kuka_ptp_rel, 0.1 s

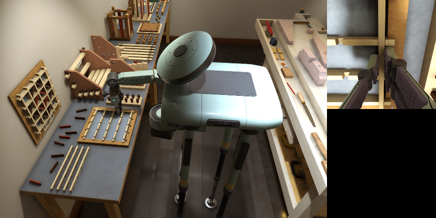R joints 99 97 -87 113 -83 90 14, 561 -309 42, 0 -1 -100, -1 -100 1, 9. Torso joints 616. Base. Camera 128 834 1133, 8 -73 -68, -99 -11 -1

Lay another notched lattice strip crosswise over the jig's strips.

PTP_REL {A1 0.01, A2 0.01, A3 -0.02, A4 0.02, A5 -0.06, A6 -0.01, A7 0.02}
GRIP(18.7)
